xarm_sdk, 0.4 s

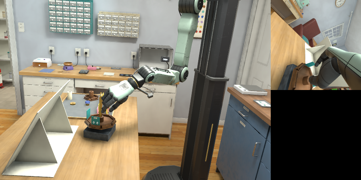R 556 289 151, 51 -22 -83, 68 70 23, 24, tips 19 27 149, 20 86 150, 8 53 89, -13 49 80. Base. Camera 639 1329 601, -19 -93 -31, -98 18 6
arm.set_servo_cartesian([556.3, 288.9, 151.5, 164.5, 30.4, 127.7])
arm.set_gripper_position(176)
arm.move_thumb(19.3, 26.5, 148.7)
arm.move_index(19.8, 86.3, 150.0)
arm.move_middle(8.3, 52.6, 89.0)
arm.move_ring(-13.3, 48.5, 79.5)
base.move(0.0, 0.0, 0.0)

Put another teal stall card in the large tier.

arm.set_servo_cartesian([512.7, 206.5, 143.0, 163.9, 30.5, 99.9])
arm.set_gripper_position(211)
arm.move_thumb(19.4, 23.1, 148.8)
arm.move_index(19.4, 89.2, 150.0)
arm.move_middle(8.3, 52.5, 89.1)
arm.move_ring(-13.3, 48.5, 79.6)
